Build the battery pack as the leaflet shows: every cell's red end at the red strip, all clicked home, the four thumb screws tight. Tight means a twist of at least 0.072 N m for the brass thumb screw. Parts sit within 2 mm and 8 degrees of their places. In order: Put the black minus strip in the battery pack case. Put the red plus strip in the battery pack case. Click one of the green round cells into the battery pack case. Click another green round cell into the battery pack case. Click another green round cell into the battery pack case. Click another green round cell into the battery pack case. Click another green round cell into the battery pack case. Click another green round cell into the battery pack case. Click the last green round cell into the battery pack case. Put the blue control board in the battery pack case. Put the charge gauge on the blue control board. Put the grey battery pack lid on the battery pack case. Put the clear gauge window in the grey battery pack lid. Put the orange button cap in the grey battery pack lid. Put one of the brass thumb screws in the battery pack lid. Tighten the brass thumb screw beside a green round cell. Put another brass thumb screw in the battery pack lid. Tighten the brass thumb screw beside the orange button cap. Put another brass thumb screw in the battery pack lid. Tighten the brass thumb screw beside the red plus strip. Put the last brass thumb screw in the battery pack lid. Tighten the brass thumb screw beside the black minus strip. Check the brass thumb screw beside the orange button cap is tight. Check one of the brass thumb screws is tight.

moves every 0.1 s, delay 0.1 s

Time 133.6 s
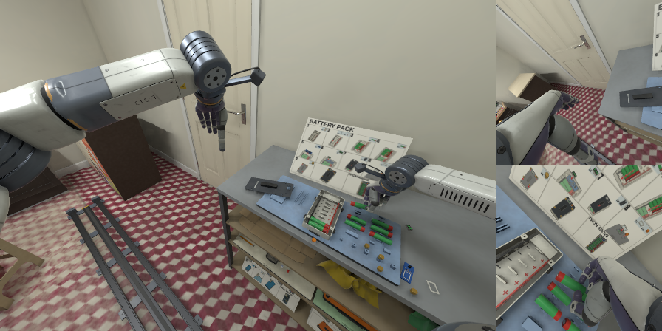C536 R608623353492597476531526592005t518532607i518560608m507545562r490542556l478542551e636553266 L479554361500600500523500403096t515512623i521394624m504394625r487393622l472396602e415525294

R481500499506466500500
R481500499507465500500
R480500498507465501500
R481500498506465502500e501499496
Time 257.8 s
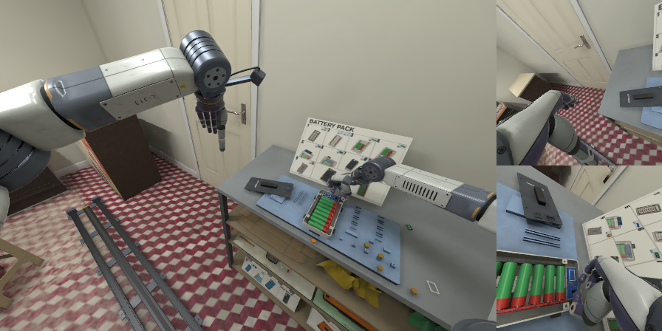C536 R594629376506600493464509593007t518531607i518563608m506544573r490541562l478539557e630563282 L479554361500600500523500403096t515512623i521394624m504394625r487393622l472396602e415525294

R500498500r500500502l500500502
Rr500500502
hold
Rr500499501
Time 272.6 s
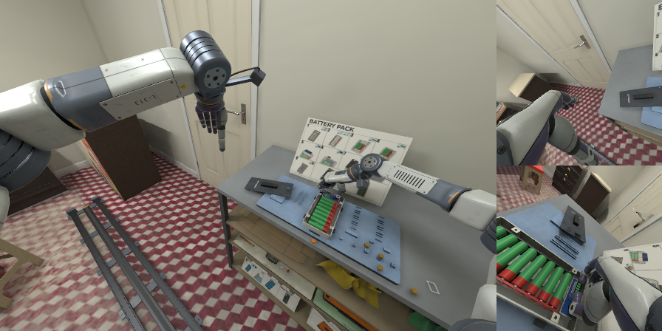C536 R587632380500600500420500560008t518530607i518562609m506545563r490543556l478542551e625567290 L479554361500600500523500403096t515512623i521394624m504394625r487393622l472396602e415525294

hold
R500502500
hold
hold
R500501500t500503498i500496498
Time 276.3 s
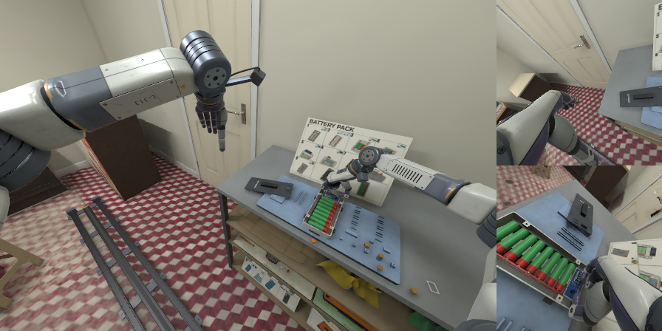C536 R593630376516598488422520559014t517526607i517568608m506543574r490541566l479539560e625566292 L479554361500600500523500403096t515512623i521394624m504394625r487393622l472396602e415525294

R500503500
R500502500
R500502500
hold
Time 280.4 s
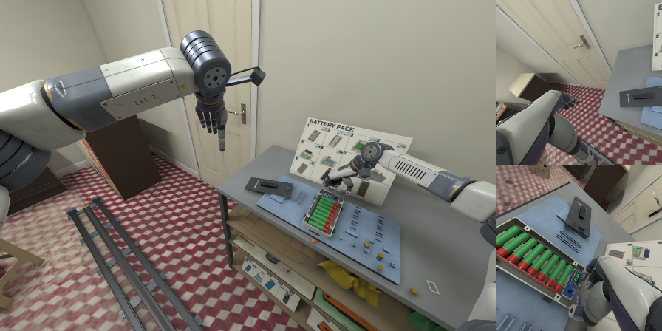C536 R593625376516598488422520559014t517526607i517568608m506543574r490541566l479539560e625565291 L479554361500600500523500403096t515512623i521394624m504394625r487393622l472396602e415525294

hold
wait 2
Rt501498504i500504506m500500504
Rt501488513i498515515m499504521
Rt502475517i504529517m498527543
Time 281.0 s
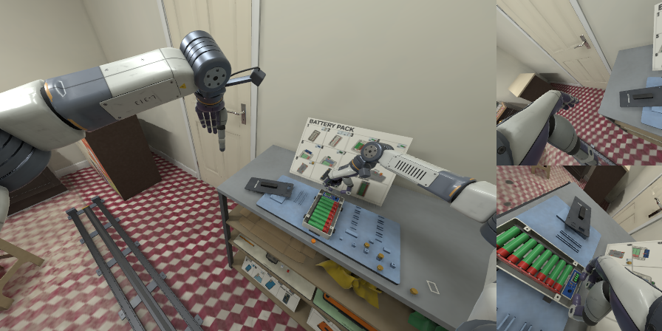C536 R593625376517598488422520559021t518523612i516574616m506543582r490541566l479539560e625565291 L479554361500600500523500403096t515512623i521394624m504394625r487393622l472396602e415525294

Rt499469512i506530509m500552544
Rt499474503i505516501m501555526
Rt497486498i504508498m502534506
Rm501516500
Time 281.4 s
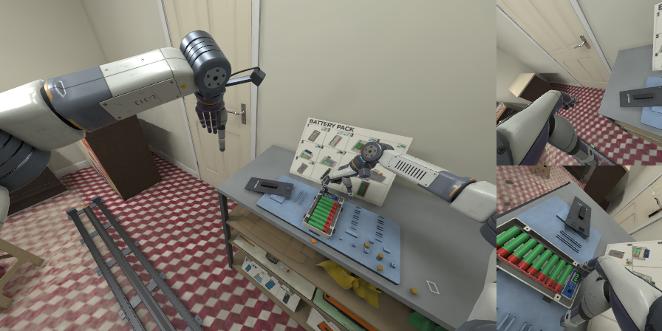C536 R593625376516598488422520559095t517490624i522603625m506598625r490541566l479539560e625565291 L479554361500600500523500403096t515512623i521394624m504394625r487393622l472396602e415525294

Rm501511499
Rm500509500
Rt500499500m500507499
Rt500510502i500492501m500495500
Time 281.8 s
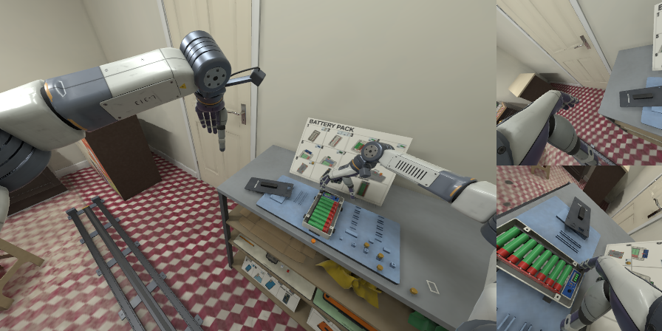C536 R593624376516598489422520559096t515488623i524606624m506607625r490541566l479539560e625564291 L479554361500600500523500403096t515512623i521394624m504394625r487393622l472396602e415525294

R500500501t500519502i500484501m500500501
R499498501t500516501i500485501m500499501
R496495502500502500500t500512500i500488500
R490492503500505500500t500512500i500488500e499493503
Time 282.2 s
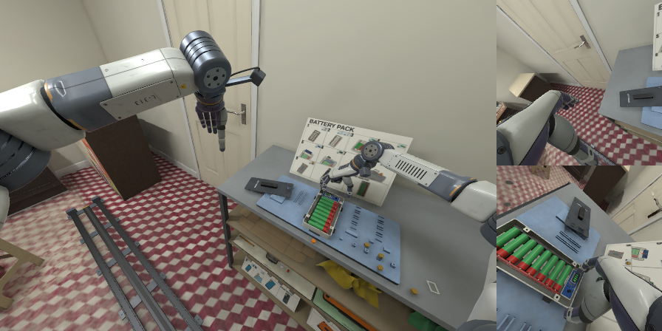C536 R592624376516598488422520560076t515506624i523588625m506606626r490541566l479539560e625564292 L479554361500600500523500403096t515512623i521394624m504394625r487393622l472396602e415525294

R482492506501510500500t500516500i500488500e498493504
R475493508502514500500t500509500i500488500e497497505
R465497511503519500500t500504500i500495500
R458498513503523500500t500502500i500495500
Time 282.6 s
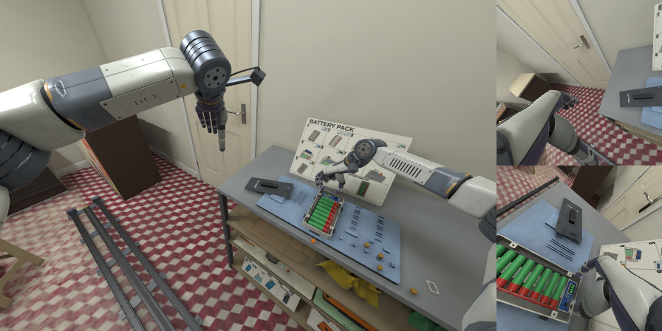C536 R583621379514598488434519573056t515519625i523574625m506606626r490541566l479539560e624563294 L479554361500600500523500403096t515512623i521394624m504394625r487393622l472396602e415525294

R450499516504527500500
R446499517505530500500
R442500518505531500500t500502500
R441500518505532499500i500498500m500498500l500500499
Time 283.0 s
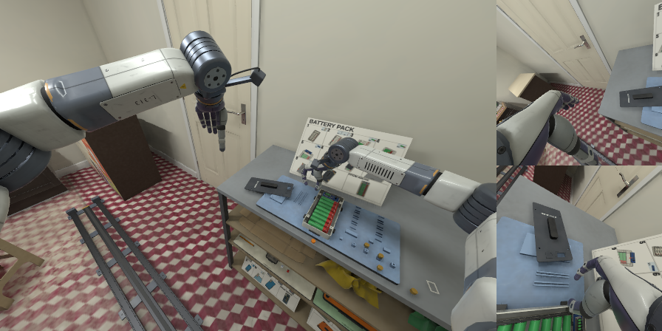C536 R563621386510599489466514593053t515521625i523572625m506606626r490541566l479539560e616565303 L479554361500600500523500403096t515512623i521394624m504394625r487393622l472396602e415525294

R440500519504533498500i500499500m500496500e457502540
R441500519504533498500m500489500
R443500518504532497500i500501500m500489500l501500500
R446502516504530497500m500489500
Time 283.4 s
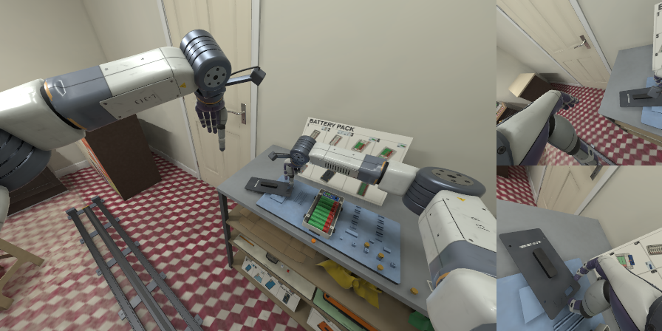C536 R540621393507599490509509599046t515522625i523571625m506596626r490541566l479539559e598565318 L479554361500600500523500403096t515512623i521394624m504394625r487393622l472396602e416525294

R455505513503524497500m500489500
R466508510502518498500m500488500
R480510506501511499500m500488500
R490510503501506499500m500488500
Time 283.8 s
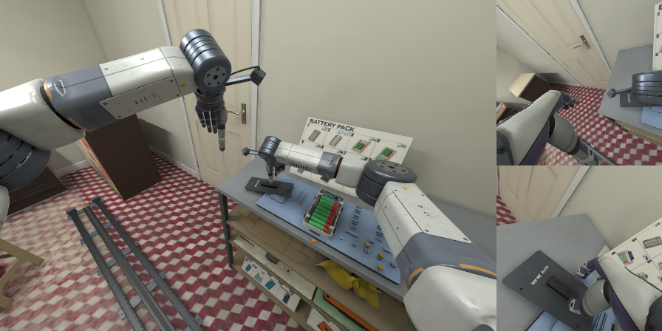C536 R525624397508599491536506593038t515522625i523571625m506580626r490541566l479539559e579568326 L479554361500600500523500403096t515512623i521394624m504394625r487393622l472396602e416525294

R498507501t500501500i500499500m500500499
R500504501t500507499i500497499m500500499r500500499l500500499
Rt500501500i500499500m500498500r500499500l500501500
Rt500504499i500498500m500493500
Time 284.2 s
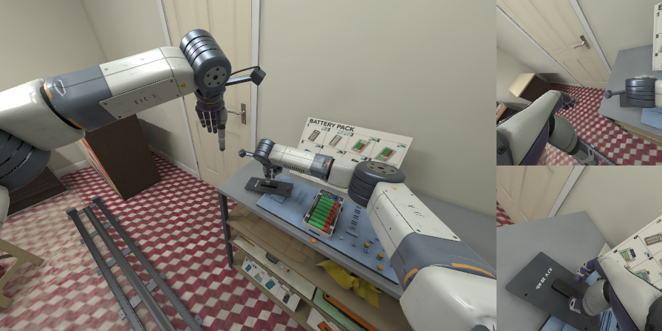C536 R525625397508599491537505593032t515526624i523569625m506578625r490540565l479539559e577569327 L479554361500600500523500403096t515512623i521394624m504394625r487393622l472396602e415525294

Rt500496500i500502500m500496500r500500501l500500501
Rm500496500
Ri500502500
hold
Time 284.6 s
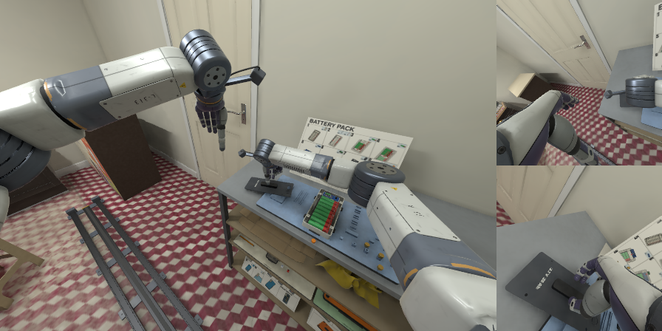C536 R525625397508599491537505593033t515523624i523571625m506571625r490540566l479539560e577569327 L479554361500600500523500403096t515512623i521394624m504394625r487393622l472396602e415525294

hold
R500502499
R499504499
R499508498
R499511498
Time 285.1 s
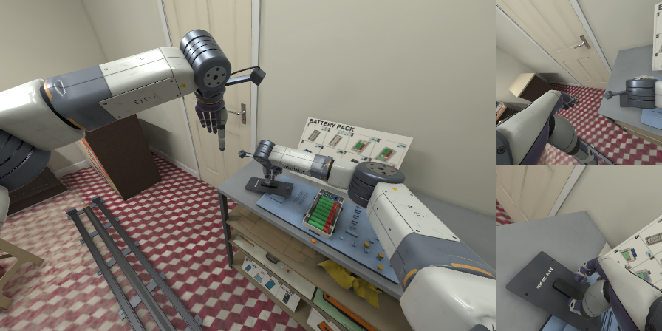C536 R524627397508599491537505593034t515522624i524571625m506571625r490540566l479539560e577570327 L479554361500600500523500403096t515512623i521394624m504394625r487393622l472396602e415525294

R499513498e500502499
R499511499
R499507500
R500504500
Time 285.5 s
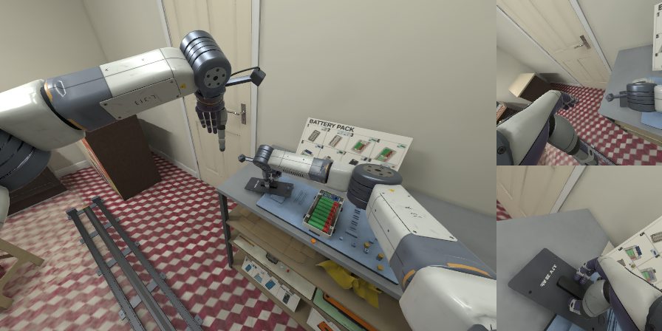C536 R524631397508599491537505593034t515522624i524571625m506571625r490540566l479539560e577571326 L479554361500600500523500403096t515512623i521394624m504394625r487393622l472396602e415525294

hold
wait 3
Rt500504500i500496500m500495500
hold
Rt500504500i500496500m500495500
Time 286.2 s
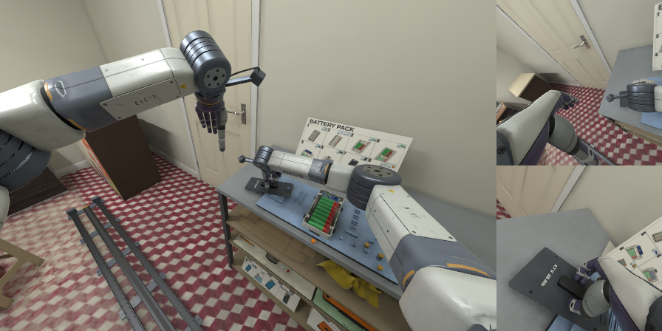C536 R524631397508599491537505593030t515524624i524569625m506569625r490540566l479539560e577571326 L479554361500600500523500403096t515512623i521394624m504394625r487393622l472396602e415525294

Rt500504500i500496500m500495500
Ri500496500m500495500
Rt500503500i500496500m500495500
Rt500504500i500495500m500501500
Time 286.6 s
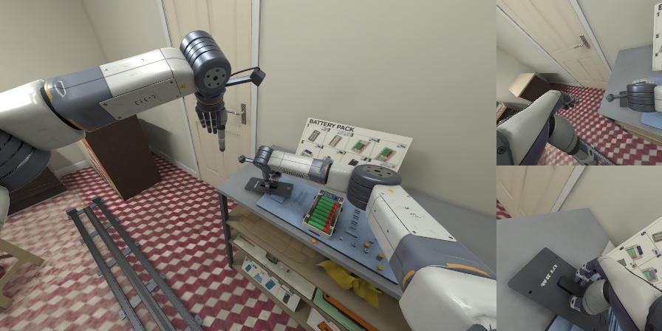C536 R524631397508599491537505593020t515528624i524564625m506563626r490540566l479539560e577571326 L479554361500600500523500403096t515512623i521394624m504394625r487393622l472396602e415525294

Rt500499500i500495500
Rt500501500i500499500m500498499
Rt500509498i499497499m500493498r500500499l500500499
Rt501518495i499494498m500490497r500500497l501500497
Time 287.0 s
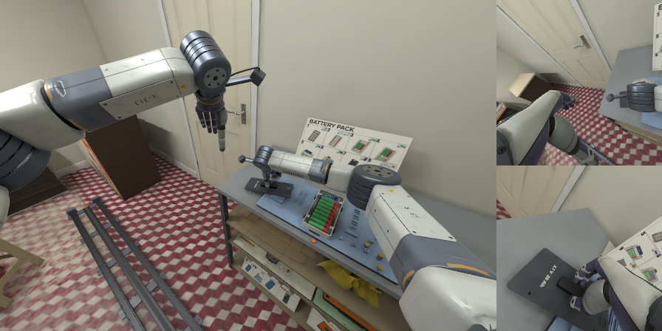C536 R524631397508599491537505593020t515527625i524562626m506563625r490540566l479539560e577571326 L479554361500600500523500403096t515512623i521394624m504394625r487393622l472396602e415525294

Rt502521493i499492497m499490496
Rr500500497l501500497
Rt502520494i499490497m499489496r500500497l501500497
Rr500500497
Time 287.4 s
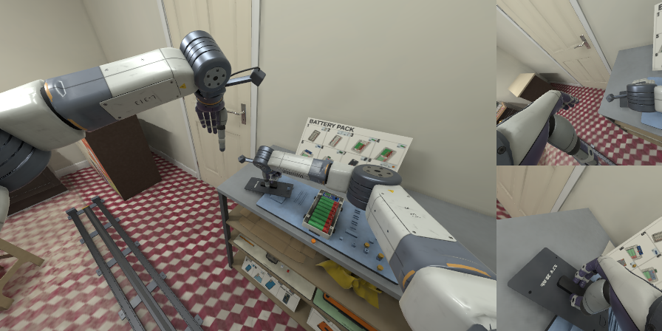C536 R524631397508599491537505593016t516530624i524562625m506561625r490540563l479539556e577571326 L479554361500600500523500403096t515512623i521394624m504394625r487393622l472396602e415525294

Rr500500497l500500498
Ri498491497r500500497l500500498
hold
R500499500t501521493r500501498l500501498
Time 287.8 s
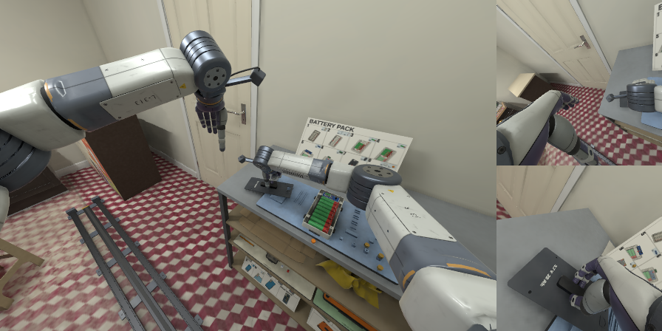C536 R524631397508599491537505593016t516529624i524561625m506561625r491540559l479539553e577571326 L479554361500600500523500403096t515512623i521394624m504394625r487393622l472396602e415525294

R500497500
R500492500
R500487500r499501499l500501499
R500481500
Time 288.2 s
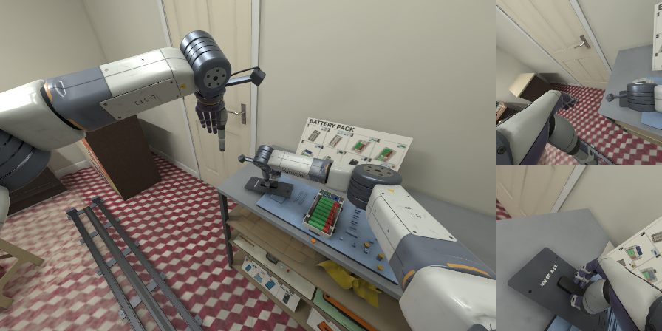C536 R524629397508599491537505593016t515529624i523561625m506561626r490541557l479540552e577570326 L479554361500600500523500403096t515512623i521394624m504394625r487393622l472396602e415525294

R501476499
R505474496500496500500r500501499l500501500
R510476493500492501500
R517485488501486501500
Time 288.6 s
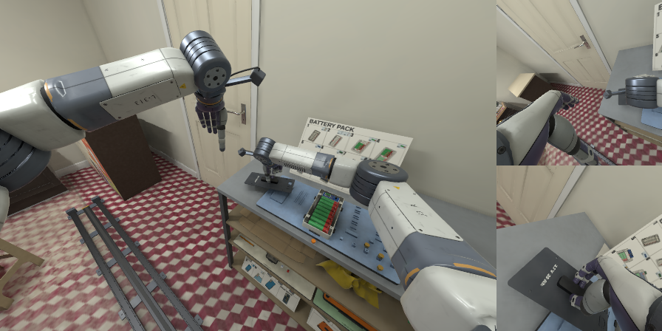C536 R525621396509599492534505594016t515529624i523561625m506561626r490542556l478542551e582567325 L479554361500600500523500403096t515512623i521394624m504394625r487393622l472396602e416525294

R522492484501481502500
R528498479501476502500e551495475
R532499476501473502500
R534500474501471502500
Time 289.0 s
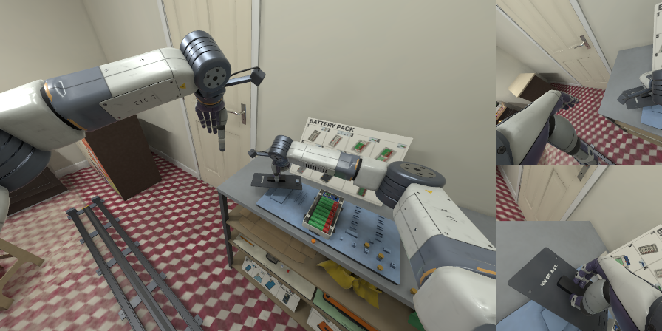C536 R534618389508600496508504600016t515529624i523561625m506561626r490542556l478542551e600565317 L479554361500600500523500403096t515512623i521394624m504394625r487393622l472396602e415525294

R535500474501470503500
R535500474500470503500
R535500474500470503500
R535500475499470503500
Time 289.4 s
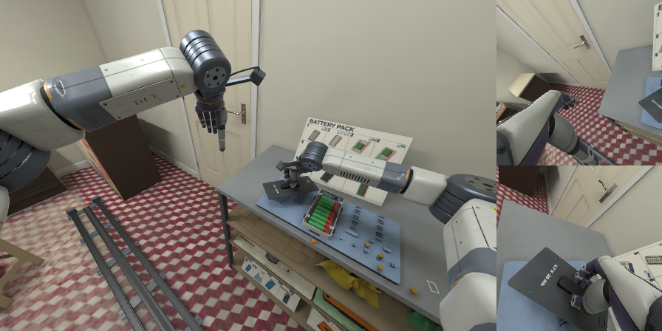C536 R549618378506600500463502593016t515529624i523561625m506561626r490542556l478542551e618563301 L479554361500600500523500403096t515512623i521394624m504394625r487393622l472396602e415525294

R535501475499471503500
R534500477499472503500
R531501478499474503500
R525504483499478503500
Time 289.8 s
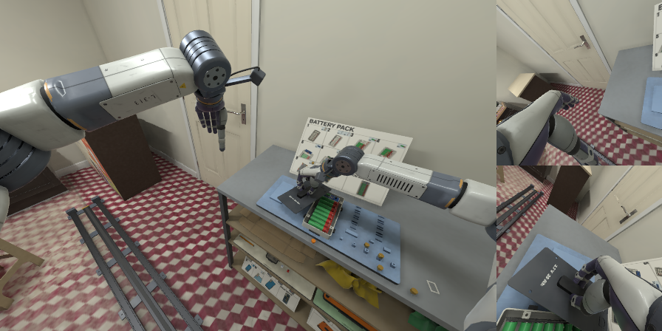C536 R561618370503600501434501575016t515529624i523561625m506561626r490542556l478542551e628561287 L479554361500600500523500403096t515512623i521394624m504394625r487393622l472396602e415525294

R519507487499484502500
R512508493500490501500
R506508496500494501500
R502506498
